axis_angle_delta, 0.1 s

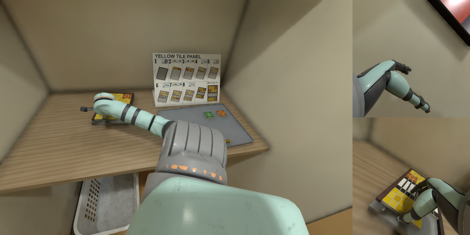R 480 -576 878, 28 -5 -96, 29 -95 13, 41, tips 12 2 105, 12 75 105, 5 36 62. L 348 285 990, 79 -59 17, -55 -80 -25, 81, tips 13 10 103, 18 -89 104, 3 -89 105. Base. Head -78 41. Camera 60 -83 1401, 9 -74 -67, -97 -21 10

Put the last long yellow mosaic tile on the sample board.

right position: 0.0 0.0 0.1; gripper: 4.1; thumb: 0.0 0.1 0.0; index: 0.0 0.0 0.0; middle: 0.0 0.0 0.1
left position: 0.0 0.0 0.0; rotation: -0.70 -0.71 0.02 0.1
base: 0.0 0.0 0.0
head: 0.1 0.0
